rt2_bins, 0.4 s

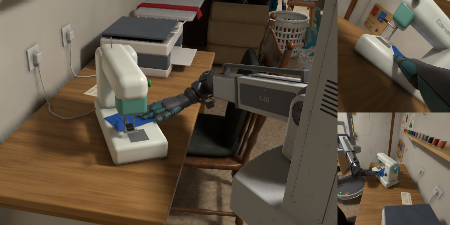R 664 23 23, 9 32 -94, 26 91 34, 27, tips 56 103 75, 27 141 91, 5 151 96, -17 142 92, -40 121 81. Camera -368 718 738, 73 -50 -47, -55 -83 3

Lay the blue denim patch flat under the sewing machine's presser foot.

0 122 129 128 128 127 126 221 128 128 128 128 128 128 127 127 129 128 128 128 128 128 128
